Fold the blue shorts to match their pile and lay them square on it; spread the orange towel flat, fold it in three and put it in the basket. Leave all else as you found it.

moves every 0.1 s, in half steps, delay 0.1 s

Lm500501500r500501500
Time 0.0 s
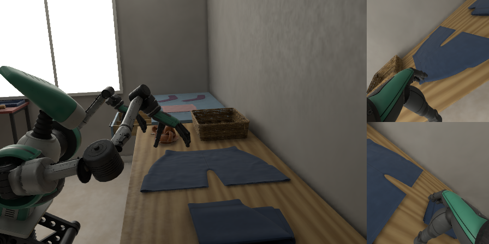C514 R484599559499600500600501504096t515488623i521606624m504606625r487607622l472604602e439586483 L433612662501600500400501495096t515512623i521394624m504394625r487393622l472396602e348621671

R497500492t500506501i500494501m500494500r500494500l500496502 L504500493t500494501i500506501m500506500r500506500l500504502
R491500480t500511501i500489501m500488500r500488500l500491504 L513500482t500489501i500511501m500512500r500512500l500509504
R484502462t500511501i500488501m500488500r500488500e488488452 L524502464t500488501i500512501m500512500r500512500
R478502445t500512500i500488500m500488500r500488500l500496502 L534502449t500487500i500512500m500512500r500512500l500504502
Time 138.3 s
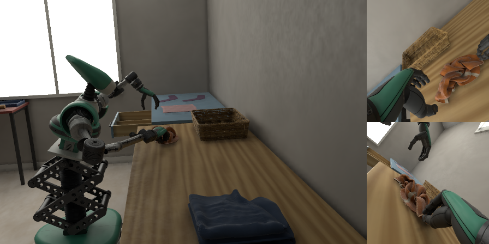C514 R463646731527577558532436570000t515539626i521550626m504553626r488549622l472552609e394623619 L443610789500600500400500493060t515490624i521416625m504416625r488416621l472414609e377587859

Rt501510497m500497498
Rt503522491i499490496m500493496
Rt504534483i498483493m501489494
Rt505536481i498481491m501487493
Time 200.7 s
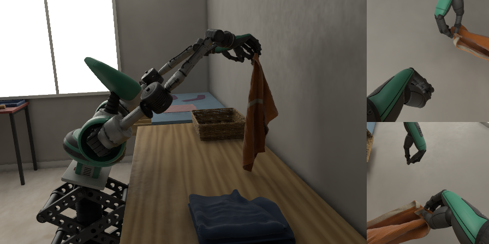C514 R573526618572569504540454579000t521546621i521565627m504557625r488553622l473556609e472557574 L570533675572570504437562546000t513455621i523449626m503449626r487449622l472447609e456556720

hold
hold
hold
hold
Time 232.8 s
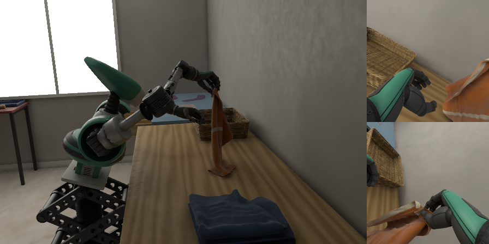C514 R534568671559581503548462579000t521546621i521565627m504557625r488553622l473556609e474560570 L516612705553542426419500442044t515482624i521424625m504424625r488423622l473421610e395597765

hold
hold
hold
hold
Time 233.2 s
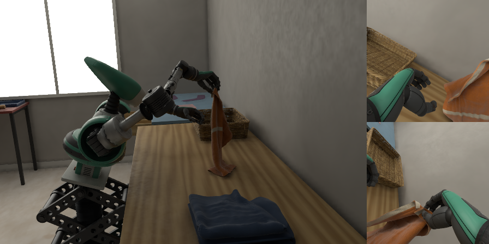C514 R534568671559581503548462579000t521546621i521565627m504557625r488553622l473556609e474560570 L516612705553542426419500442044t515482624i521424625m504424625r488423622l473421610e395597765

hold
hold
hold
hold
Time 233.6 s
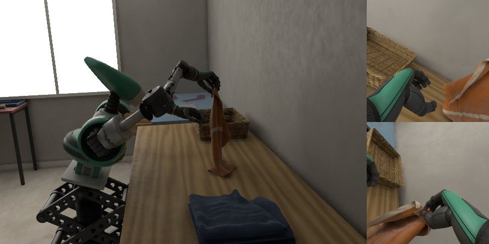C514 R534568671559581503548462579000t521546621i521565627m504557625r488553622l473556609e474560570 L516612705553542426419500442044t515482624i521424625m504424625r488423622l473421610e395597765

hold
hold
hold
hold
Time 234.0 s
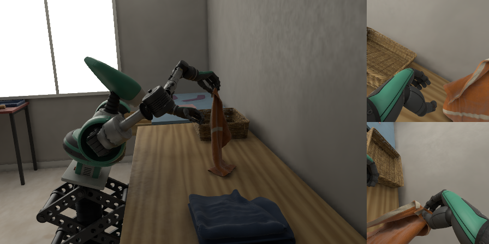C514 R534568671559581503548462579000t521546621i521565627m504557625r488553622l473556609e474560570 L516612705553542426419500442044t515482624i521424625m504424625r488423622l473421610e395597765

hold
hold
L501502496t500498500i500501500m500501500r500502500
L501506490499498499500t500496500i500502500l500502500
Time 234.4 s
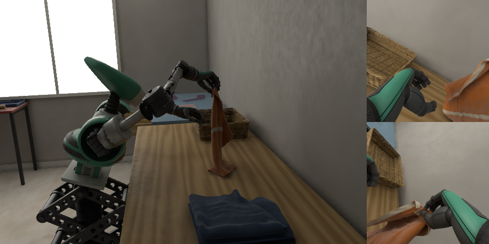C514 R534568671559581503548462579000t521546621i521565627m504557625r488553622l473556609e474560570 L516612705553542426419500442043t515482624i521424625m504424625r488423622l473421610e395597765

L503512483t500489498i500506499m500503499
L504514476497496497500t500498500i500501500m500501500
L505514472497496497500t500503500
L507514470497496497500
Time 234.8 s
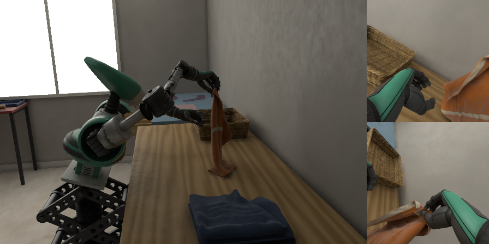C514 R534568671559581503548462579000t521546621i521565627m504557625r488553622l473556609e474560570 L517615700555540427420500440037t515478624i521427625m504425625r488425622l473423609e399599765

L508516472497496497500
L510516470497494497500
L511514472497494497500
L513512473497496497500
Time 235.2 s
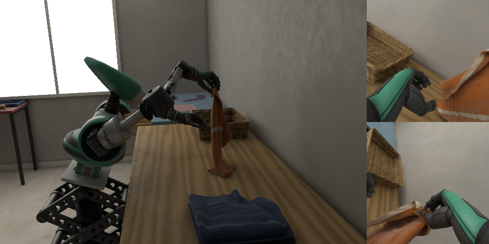C514 R534568671559581503548462579000t521546621i521565627m504557625r488553622l473556609e474560570 L519618694558538428422500437040t515480624i521426625m504425625r488425622l473423609e406600766

L513510473497496497500
L513508473497494497500
L513506473496494499500
L514504474496496499500
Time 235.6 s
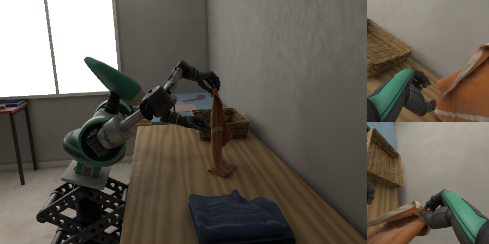C514 R534568671559581503548462579000t521546621i521565627m504557625r488553622l473556609e474560570 L522620689561535429424500435040t515480624i521426625m504425625r488425622l473423609e413603765

L515500476
L515498476
L518498476e538502493
L520500477
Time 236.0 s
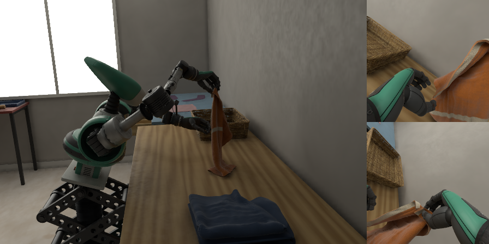C514 R534568671559581503548462579000t521546621i521565627m504557625r488553622l473556609e474560570 L526620684562534429425500434040t515480624i521426625m504425625r488425622l473423609e421605764

L522500477
L524500479
L525498480
L525498480
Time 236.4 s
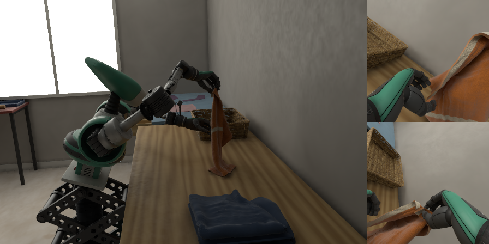C514 R534568671559581503548462579000t521546621i521565627m504557625r488553622l473556609e474561570 L531620680562534429425500434040t515480624i521426625m504425625r488425622l473423609e429606762

L525500480
L524500484
L517500489
L511498491
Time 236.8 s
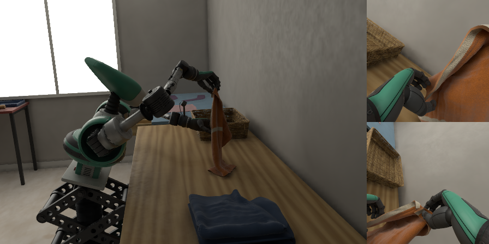C514 R534568671559581503548462579000t521546621i521565627m504557625r488553622l473556609e474561570 L536621676562534429425500434040t515480624i521426625m504425625r488425622l473423609e435607759

L507498496
hold
hold
hold
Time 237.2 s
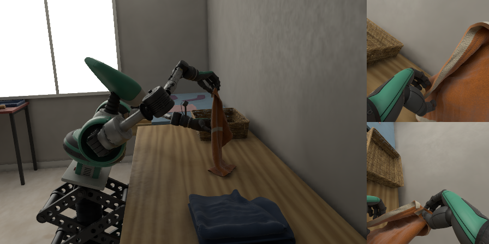C514 R534568671559581503548462579000t521546621i521565627m504557625r488553622l473556609e474561570 L537621676562534429425500434040t515480624i521426625m504425625r488425622l473423609e436607759

hold
hold
hold
hold
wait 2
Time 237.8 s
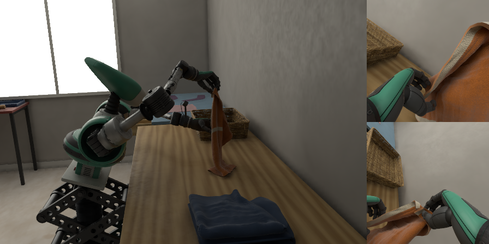C514 R534568671559581503548462579000t521546621i521565627m504557625r488553622l473556609e474561570 L537621676562534429425500434040t515480624i521426625m504425625r488425622l473423609e436607759

hold
hold
hold
hold
hold
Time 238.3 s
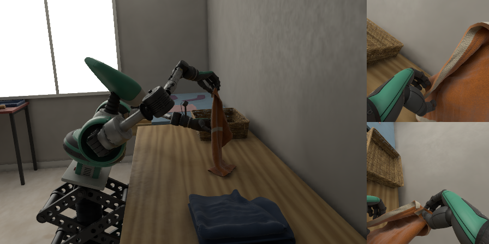C514 R534568671559581503548462579000t521546621i521565627m504557625r488553622l473556609e474561570 L537621676562534429425500434040t515480624i521426625m504425625r488425622l473423609e436607759

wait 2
Lt500496500i500504500m500504500r500505500l500504500
hold
Li500504500m500504500r500505500l500504500
Lt500497500i500504500m500504500r500505500l500504500
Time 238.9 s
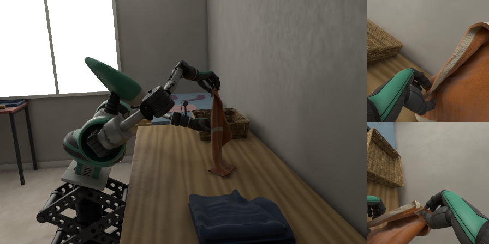C514 R534568671559581503548462579000t521546621i521565627m504557625r488553622l473556609e474561570 L537621676562534429425500434033t515477624i521430625m504429625r488430622l473427609e436607759

Li500504500m500504500r500505500l500504500
Lt500497500i500504500m500504500r500505500l500505500
Lt500497500i500504500m500504500r500505500l500505500
Lt500497500i500504500m500504500r500505500l500506500
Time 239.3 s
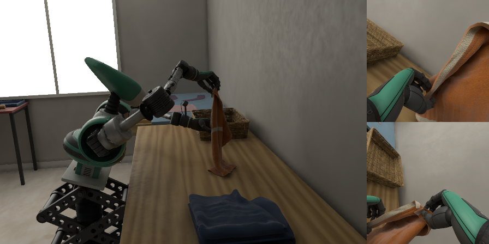C514 R534568671559581503548462579000t521546621i521565627m504557625r488553622l473556609e474561570 L537621676562534429425500434026t515474624i521434625m504434625r488436622l473432610e436607759

Lt500497500i500504500m500504500r500505500l500506500
Lt500497500i500504500m500504500r500506500l500506500
Lt500497500i500505500m500505500r500506500l500506500
Lt500496500i500505500m500505500r500506500l500506500
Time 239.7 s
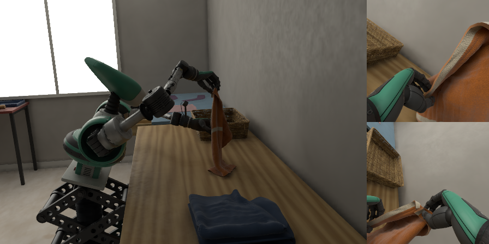C514 R534568671559581503548462579000t521546621i521565627m504557625r488553622l473556609e474561570 L537621676562534429425500434016t516471624i521440625m504440625r488444622l472440610e436607759

Li500505500m500505500r500506500l500506500
Lt499496500i500505500m500505500r500506500l500506500
Lt499496500i500505500m500505500r500506500l500506500
Lt500496500i500505500m500505500l500505499
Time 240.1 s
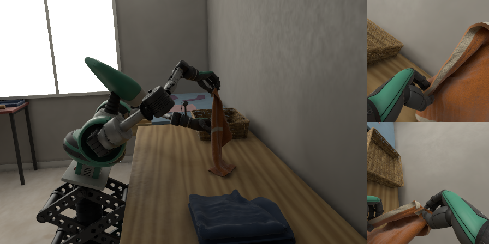C514 R534568671559581503548462579000t521546621i521565627m504557625r488553622l473556609e474561570 L537621676562534429425500434006t515467624i521446626m504445625r488450622l472447610e436607759

Lt500496500i500506499m500505500
Lt500495500i500506499m500505500
Lt500494500m500505500
Lt500496499i500502499m500502499
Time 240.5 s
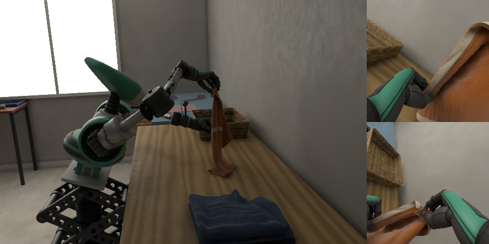C514 R534568671559581503548462579000t521546621i521565627m504557625r488553622l473556609e474561570 L537621676562534429425500434000t515465625i522450625m504450627r488453622l472451609e436607759

Lt501484495i499508497m500505497
Lt503471488i498515493m500509495
Lt505462482i497520490m501512494
Lm502511494
